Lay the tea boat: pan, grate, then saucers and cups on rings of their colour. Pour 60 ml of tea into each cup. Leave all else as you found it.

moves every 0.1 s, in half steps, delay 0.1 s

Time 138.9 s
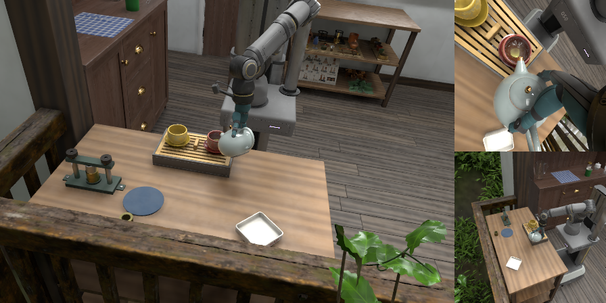C537 R520653469492568427528571564081t513489602i519602596m503601599e566571540

hold
hold
hold
hold
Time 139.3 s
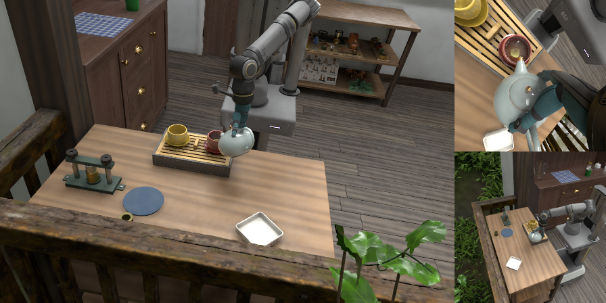C537 R520653469492568427528571564081t513489602i519602596m503601599e566571540

hold
hold
hold
hold
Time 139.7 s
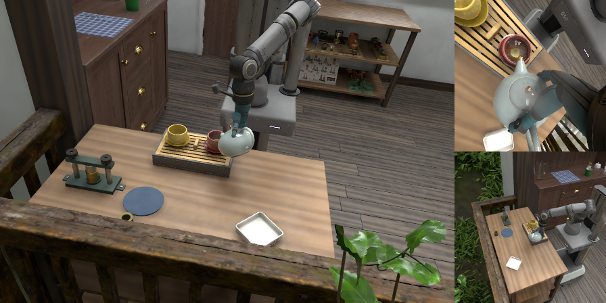C537 R520653469492568427528571564081t513489602i519602596m503601599e566571540

hold
hold
hold
hold
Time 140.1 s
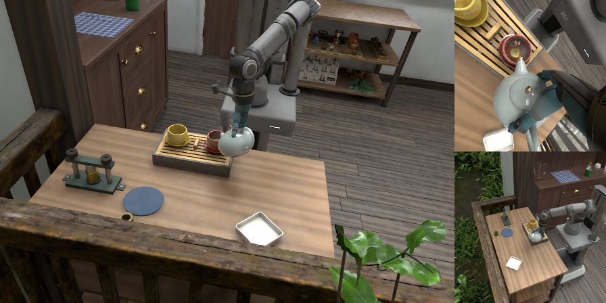C537 R520653469492568427528571564081t513489602i519602596m503601599e566571540

hold
hold
hold
Rt501533503
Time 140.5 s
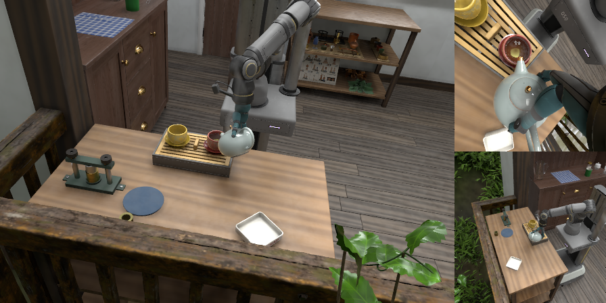C537 R520653469492568427528571564081t513489602i519602596m503601599e566571540

hold
hold
R498500500502500502500
R500500498504500503500
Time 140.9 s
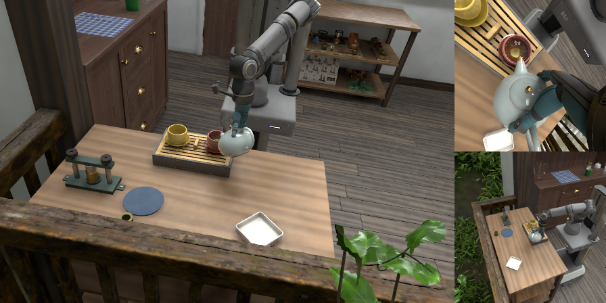C537 R520653469492568427528571564081t513489602i519602596m503601599e566571540

R500502498507500505500
R503504496511500508500
R501504496513500510500
R501504496513500510500
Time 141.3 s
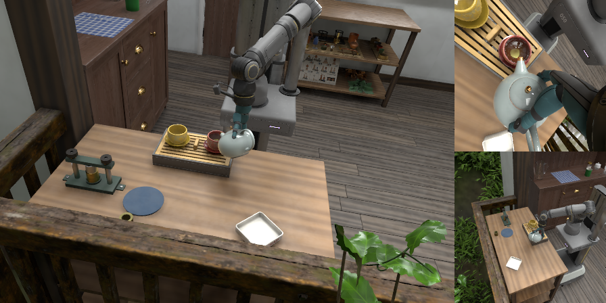C537 R520654469490571430526570567081t513489602i519602596m503601599e568573539

R500502498509500507500
R500502498505500505500
R500500500504500503500
hold
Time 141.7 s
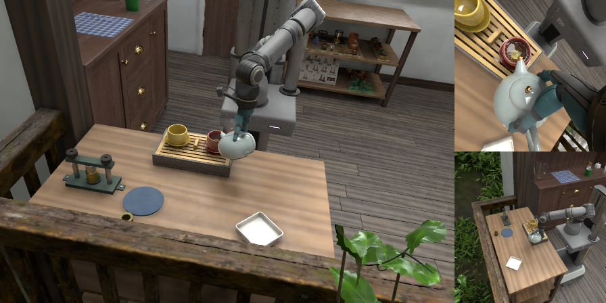C537 R521655469486575435522566571081t513489602i519602596m503601599e570575536

hold
hold
hold
hold
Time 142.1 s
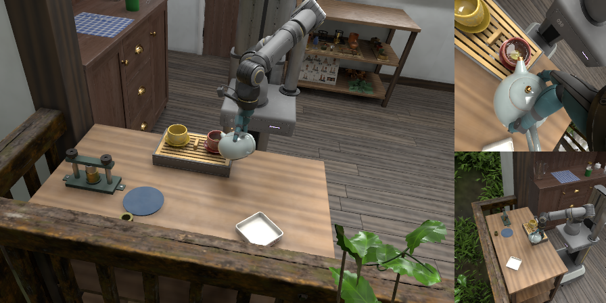C537 R521656469486575436522566572081t513489602i519602596m503601599e570576536

hold
hold
hold
hold
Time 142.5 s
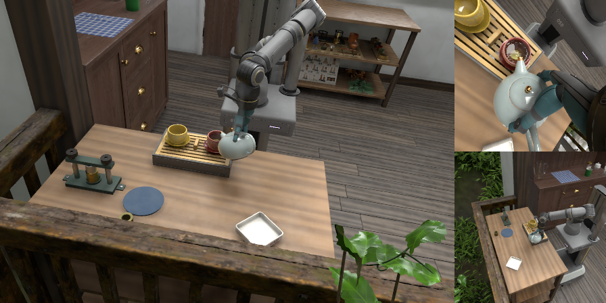C537 R521656469486575436522566572081t513489602i519602596m503601599e570576536

hold
hold
R498496500502500502500t502534503m500486503
R498496500503500505500
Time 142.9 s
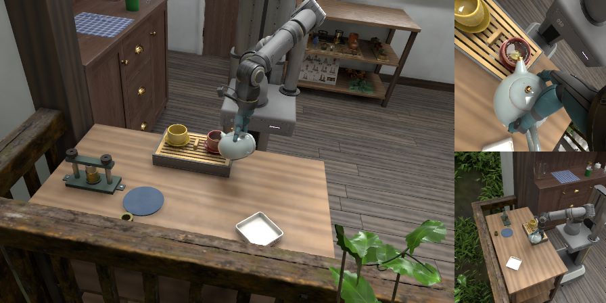C537 R521656469486575436522566572081t513489602i519602596m503601599e570576536

R500496498509500507500
R500498498513500510500
R501498496518500513500
R501496496520500515500
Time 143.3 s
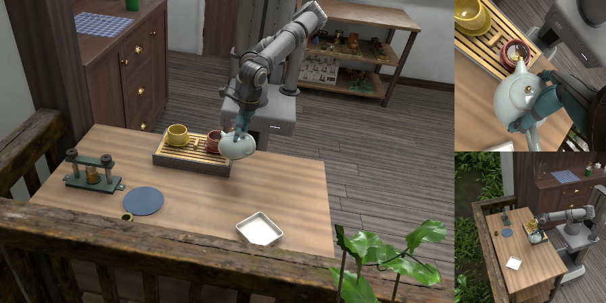C537 R521655468483578439519563575081t513489602i518602595m502601599e572577535

R503496494522500517500
R501496494522498517500
R495492491522496517500
R486488488520494515500
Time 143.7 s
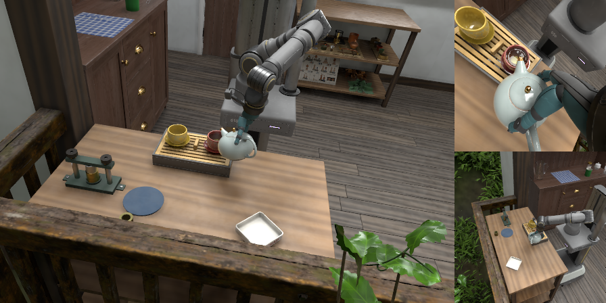C537 R521655468475583450513554583081t513489602i518602595m502601599e576583530

R470480482515490510500
R453478475509484507500
R436488468505478505500
R427502463503476507500
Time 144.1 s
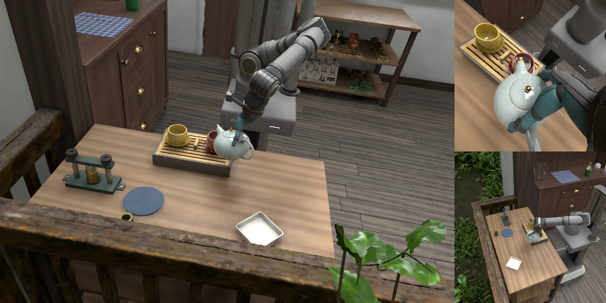C537 R517653465472586457504546589081t513489602i518602596m502600599e575586525

R419516460503474507500
R417522458503472508500
R415526457503470508500
R415526457503470508500t500534503m502486503
